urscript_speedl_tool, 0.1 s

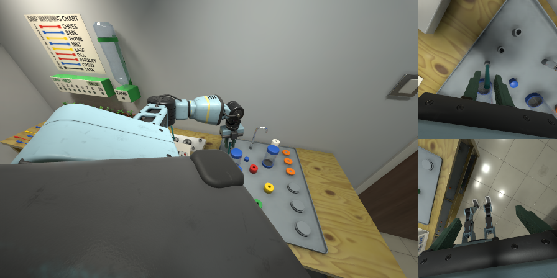R 292 259 -139, 0 100 0, 41 0 -91, 110. L 113 506 564, 0 100 0, 98 0 22, 28. Base. Head 66 39. Camera 607, 0 63 77, 100 0 0

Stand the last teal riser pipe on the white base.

speedl(in_tool([0.000, 0.000, 0.000, 0.00, 0.00, 0.00]), a=5) # right
rq_move(0) # right
speedl(in_tool([0.001, 0.002, 0.028, 0.00, 0.00, 0.00]), a=5) # left
rq_move(190) # left
set_base([0.000, 0.000, 0.00])
set_head([0.00, 0.00])
